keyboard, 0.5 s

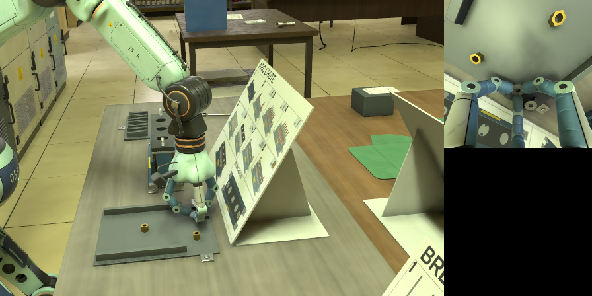R -72 519 926, 1 100 0, -31 1 95, 17, tips 0 -17 132, 14 8 133, -15 8 133. Base. Camera 530, -1 37 93, 100 3 0

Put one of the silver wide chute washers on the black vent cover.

> r72 x15
